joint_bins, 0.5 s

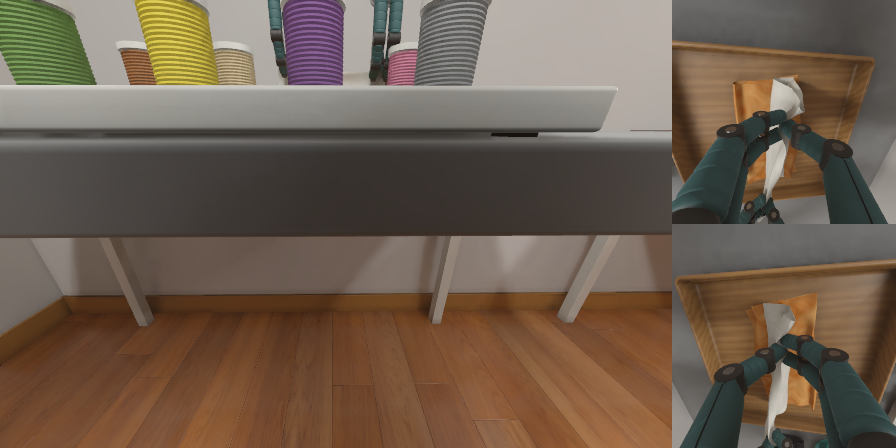R joints 138 46 -73 67 -85 100 51, 643 -76 98, 14 0 -99, -99 -2 -14, 0, tips 0 -7 146, 12 4 147, -12 4 147. L joints 139 43 -73 57 -86 101 47, 664 84 108, 13 -1 -99, 99 2 13, 0, tips 0 5 145, 12 -5 147, -12 -6 147. Torso joints 243. Base. Head 0 23. Camera 176 0 3, 92 0 -39, 0 -100 0

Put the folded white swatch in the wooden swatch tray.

122 137 129 151 129 125 141 0 128 128 128 128 128 128 128 128 128 121 135 128 149 128 122 141 0 128 128 128 128 128 128 128 128 128 128 128 128 128 128 128
